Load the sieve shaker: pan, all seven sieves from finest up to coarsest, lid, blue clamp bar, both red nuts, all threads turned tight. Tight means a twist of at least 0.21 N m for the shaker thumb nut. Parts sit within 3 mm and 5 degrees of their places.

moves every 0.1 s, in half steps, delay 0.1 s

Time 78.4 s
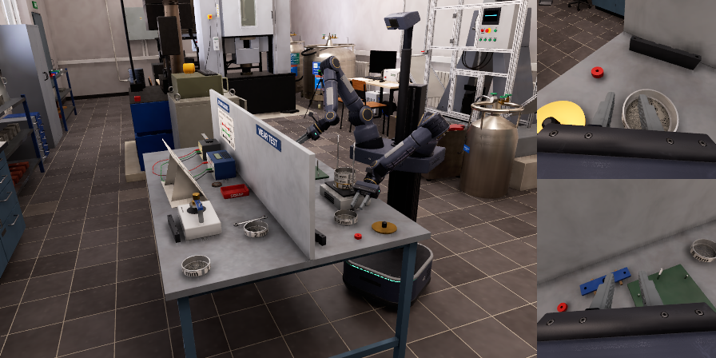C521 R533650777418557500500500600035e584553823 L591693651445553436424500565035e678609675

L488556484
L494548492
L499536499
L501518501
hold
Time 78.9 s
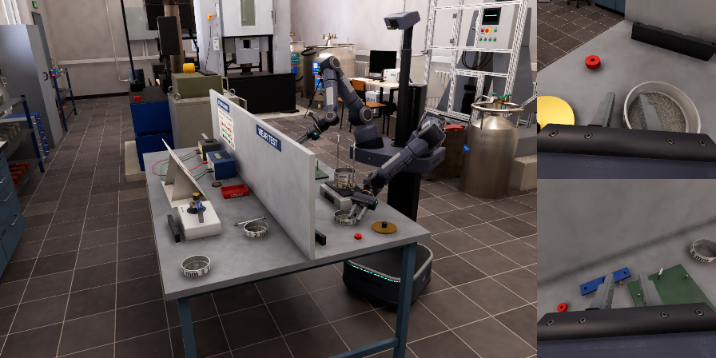C521 R533651777418557500500500600035e584553823 L588705648445553436424500565035e676620675

hold
L501498501500500500465
hold
hold
hold
hold
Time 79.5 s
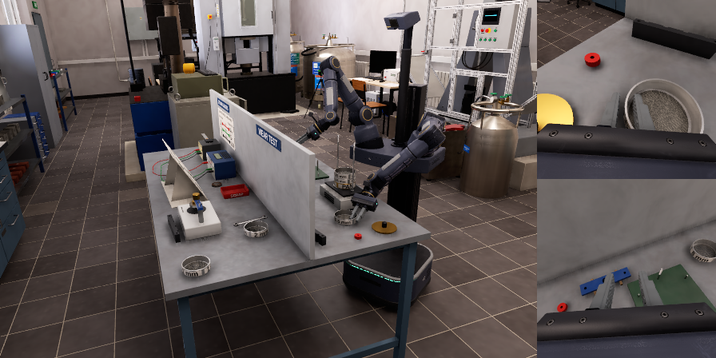C521 R533651777418557500500500600035e584553823 L589706648445553435424500565007e676620675

hold
hold
hold
L506470505
L512440511e509446502
L534424522499498501500
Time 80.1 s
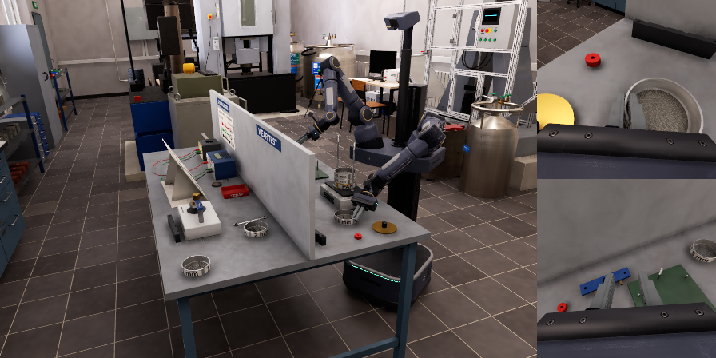C521 R533651776418557500500500600035e584553823 L589702648445553435424500565006e677614675

L554422535
L571428547500498500500
L577440552500498500500
L581446556500496500500
L580450563
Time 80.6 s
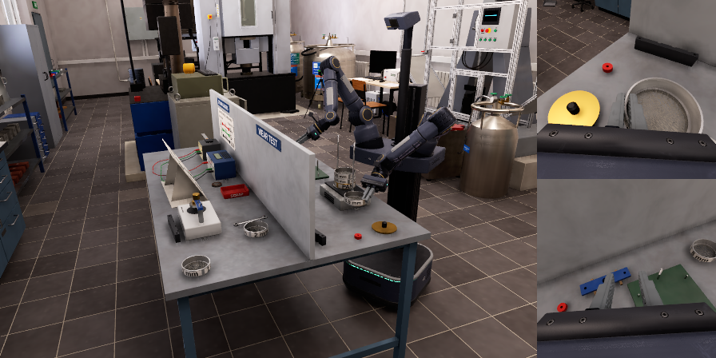C521 R533651777418557500500500600035e584553823 L605683660446552434423500564006e690596676

L575450572
L564448579
L549448584
L535448593
L520448598500502500500
